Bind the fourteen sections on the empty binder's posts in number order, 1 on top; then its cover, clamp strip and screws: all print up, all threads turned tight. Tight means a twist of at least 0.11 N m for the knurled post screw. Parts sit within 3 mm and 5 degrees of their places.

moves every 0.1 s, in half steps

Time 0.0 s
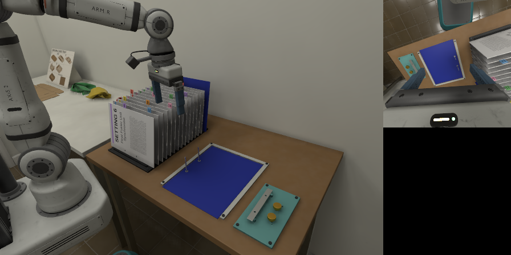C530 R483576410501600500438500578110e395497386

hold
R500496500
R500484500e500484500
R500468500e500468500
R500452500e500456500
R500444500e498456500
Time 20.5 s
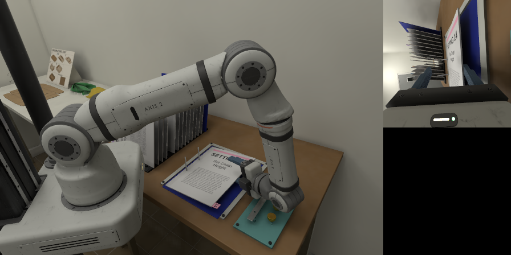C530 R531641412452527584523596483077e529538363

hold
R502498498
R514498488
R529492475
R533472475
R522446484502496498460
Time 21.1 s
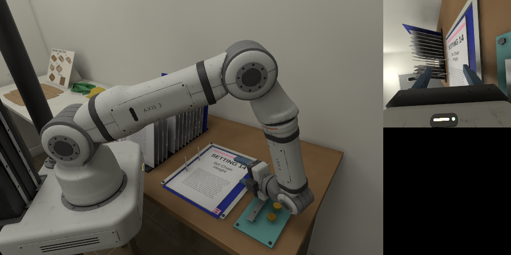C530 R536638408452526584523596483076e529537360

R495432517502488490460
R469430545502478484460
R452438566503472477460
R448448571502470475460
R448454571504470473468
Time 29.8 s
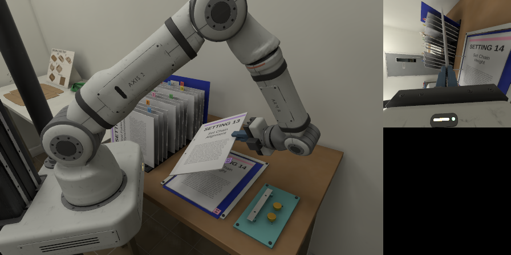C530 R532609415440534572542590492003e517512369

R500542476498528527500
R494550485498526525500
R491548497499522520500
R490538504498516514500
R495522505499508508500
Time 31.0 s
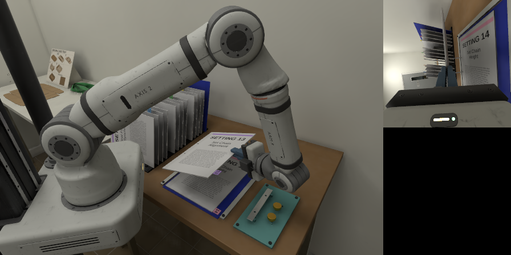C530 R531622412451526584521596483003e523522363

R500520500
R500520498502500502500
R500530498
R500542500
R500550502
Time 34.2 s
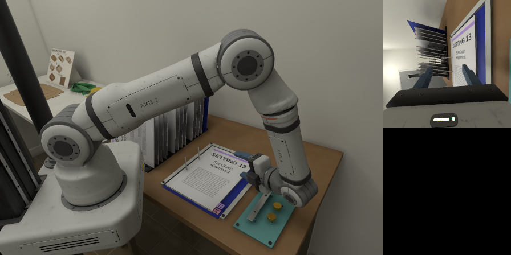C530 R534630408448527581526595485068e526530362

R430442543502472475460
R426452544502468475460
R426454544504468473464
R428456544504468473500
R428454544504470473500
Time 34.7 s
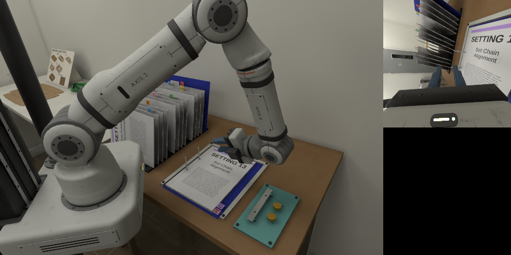C530 R517618420436538567549587497023e515511375

R430454543502470475500
R430456543502468475500
R430456543502468475500
R430456543504470473500
R430456543504470473500
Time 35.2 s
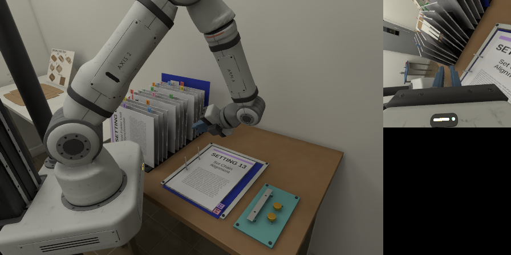C530 R499607431431552550566574514014e498494386

R431456541502470473500
R432456543502468475500
R434456543502468475500
R432458545504470475500
R432460545504470475500
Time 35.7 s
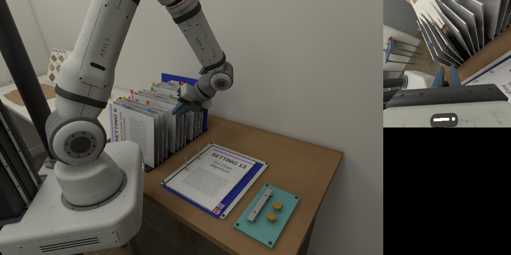C530 R482596442434567533575557535014e476481392

R428466547504470475500
R425472552502470473500
R420480557502470473500
R414490560504470475500
R412498562504470475500
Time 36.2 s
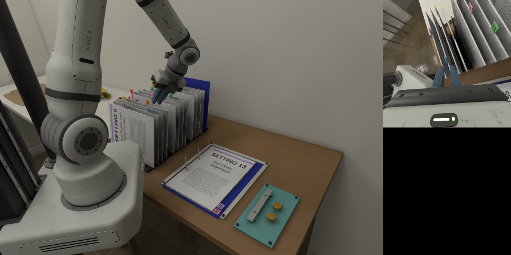C530 R462590456444581518573539556014e457475394

R413506564503472477500
R413510564503472477500
R414512562503474477500
R426510556503478481500
R444506543502482486500
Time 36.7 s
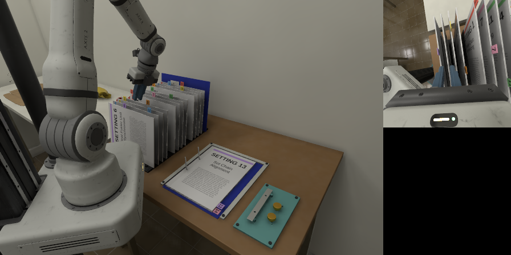C530 R441592472458590508565523573014e445476401

R466504526501490492500
R486502512501496496500
hold
hold
hold
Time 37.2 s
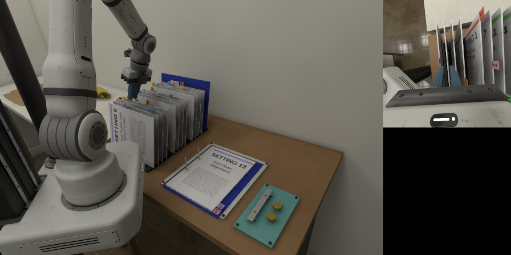C530 R436592475461592507562520576014e443477404

hold
R497514496
R497530494
R495544493
R495544495
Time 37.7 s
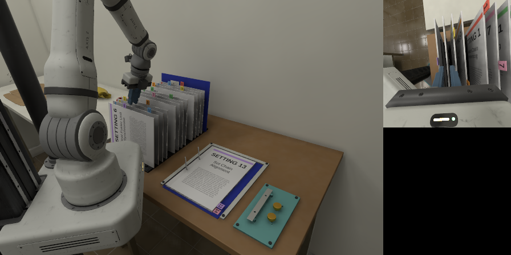C530 R436598474461592507562521576014e444478406

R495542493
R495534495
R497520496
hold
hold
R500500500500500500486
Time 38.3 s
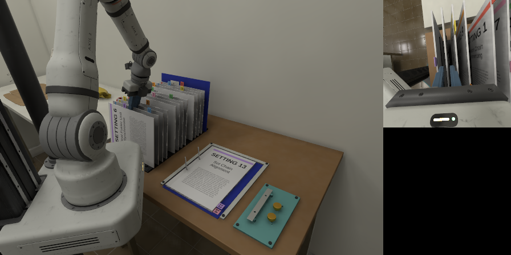C530 R435604473461592507562520576014e444480410

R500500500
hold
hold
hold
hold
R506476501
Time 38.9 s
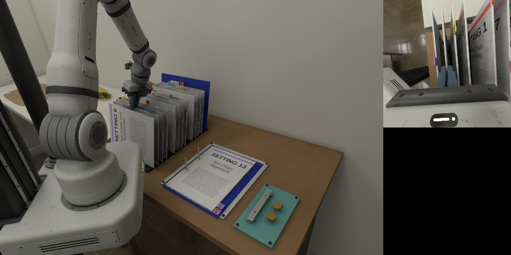C530 R435604473461592507562520576003e444480410

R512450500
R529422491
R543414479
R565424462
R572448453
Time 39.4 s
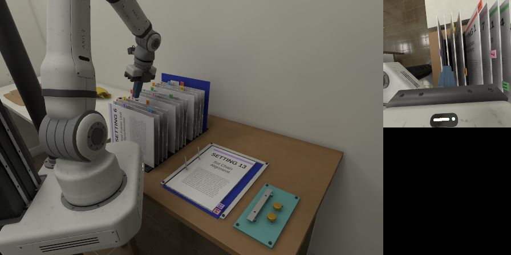C530 R443588470461592507562520576000e444474397

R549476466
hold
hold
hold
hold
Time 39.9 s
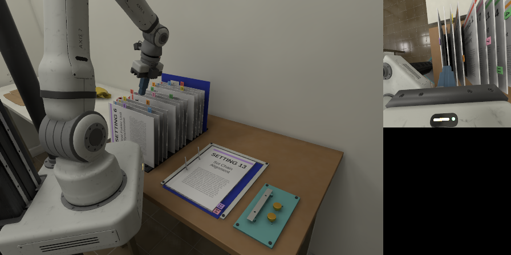C530 R450585465461592507562521576000e446473393

R485508510500500500514
R469518521
R453528534
R447532539
R451530536
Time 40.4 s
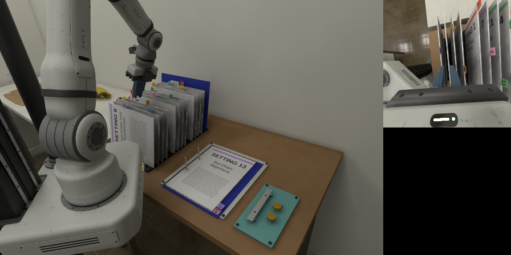C530 R442589471461592506562521576014e444475399

R464522526
R480510513
hold
hold
R500500500
hold
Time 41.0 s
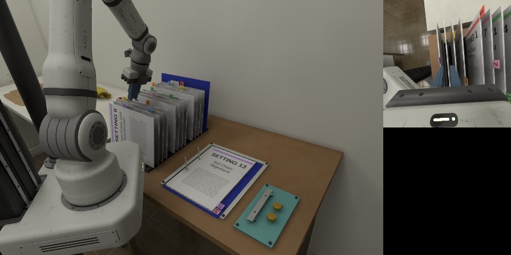C530 R437592475461592507562521576014e443476403

R500508498
R497522496
R495536495
R495544495
R495544493
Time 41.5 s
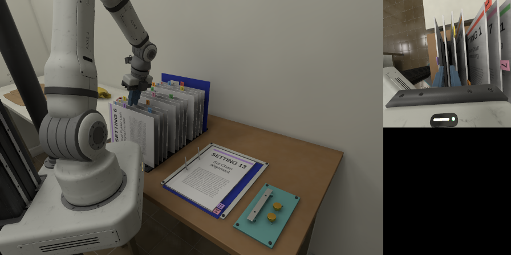C530 R436600474461592507562521576014e444478407

R495538493
R497526496
R500514498
hold
hold
R500498500500500500486
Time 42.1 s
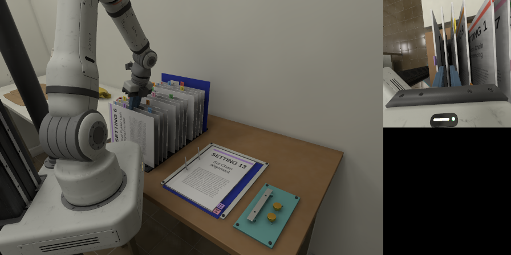C530 R435605473461592507562521576014e444480410

hold
hold
hold
hold
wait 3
R504476501
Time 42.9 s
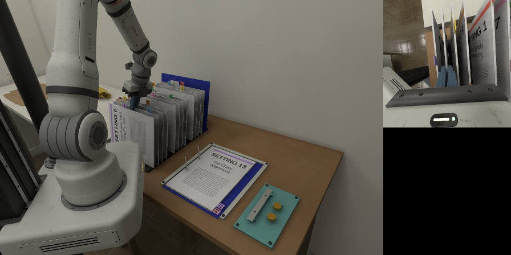C530 R435604473461592507562521576003e444480410

R510450500
R527422492
R544412481
R565422464
R579444447
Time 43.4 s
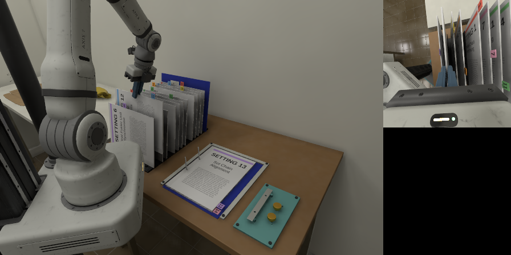C530 R444588469461592507562520576003e445474397

R589466436
R593480431
R592486429
R592488429
R594488427
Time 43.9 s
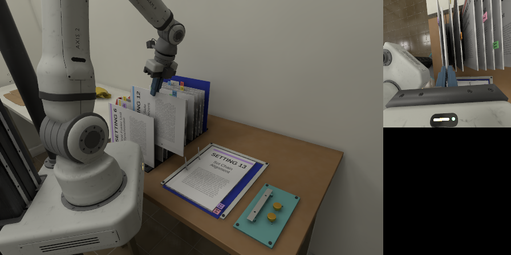C530 R466582452461592507562520576003e449471386

R594488427
R594488427500498500500
R592488429
R594490429
R595490431498502502500
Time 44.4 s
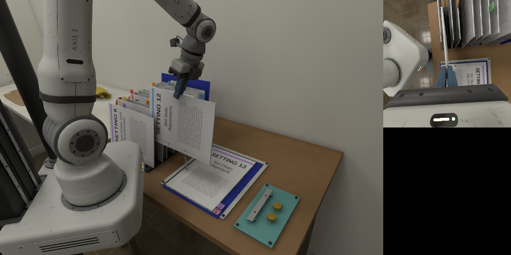C530 R489579434461592507561520576003e455471381

R587498434499508508500
R576508444498516514500
R555522461497524521500
R535528478495528523500
R522530486496530525500
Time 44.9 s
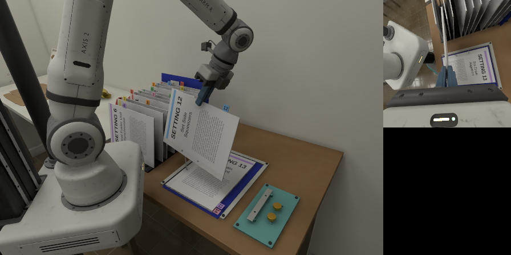C530 R506581422451586512569530566003e468475381

R520530487496530525500
R522530486496532527500
R522530488496532527500
R521528489496530527500
R522528488496530527500
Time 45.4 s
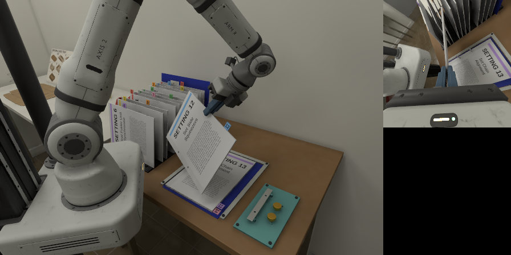C530 R511589419437574525575548545003e484483381

R524528488498530527500
R524530488498530527500
R524528488496530527500
R522528488496532527500
R524528488496532527500
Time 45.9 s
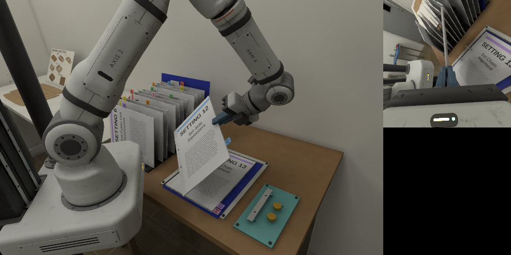C530 R517597416431559542571566524003e498492378

R524528488496530527500
R526528488496530527500
R527528490498530527500
R526528488498530527500
R526528488498530527500
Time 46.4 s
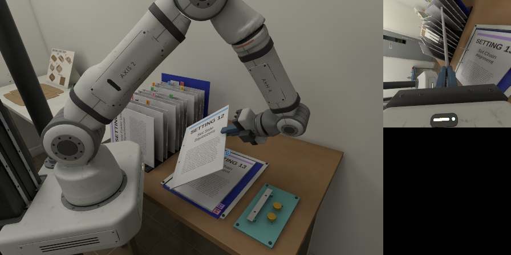C530 R524604413432544559558582505003e510503372

R528528488496532527500
R529528489496532527500
R527530490496530527500
R523534492498530527500
R516542498498528527500
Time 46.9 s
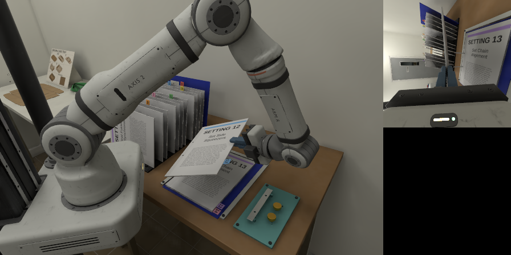C530 R531612410442531575537592490003e518513365

R506548501498526525500
R499546506497522519500
R495538507498516514500
R495520505499508508500
hold
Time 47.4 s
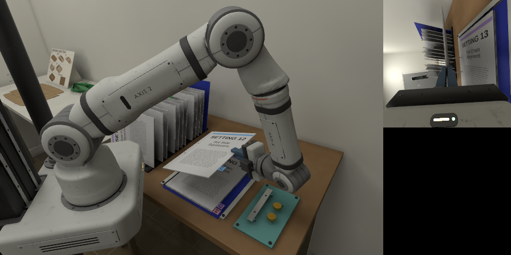C530 R531622411451525584520596483003e523522363

R500498500
hold
R500498500502500502500
hold
hold
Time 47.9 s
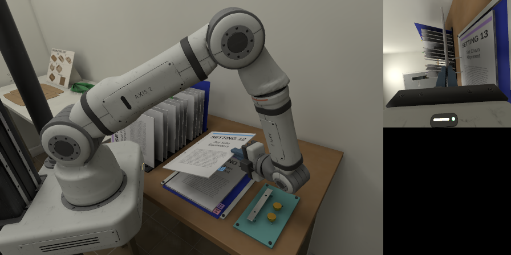C530 R531622411451525584520597483003e523522363

R500510498
R500520498502500500500
R500528498
R498532500
R498546500
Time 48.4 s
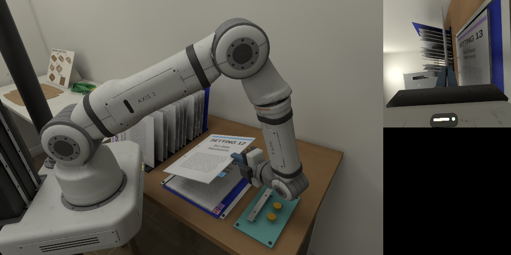C530 R531628411451524584520597485003e525527362

R500560500
R500558500
R500550500
R500530500
hold
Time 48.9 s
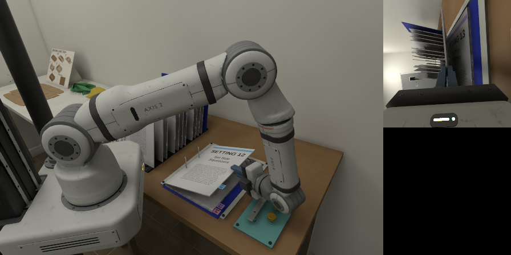C530 R531640411451524584521597484003e529538362

hold
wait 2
R500500500500500500540
R500500500500500500540
R500498500500500500540
R500498500500500500540
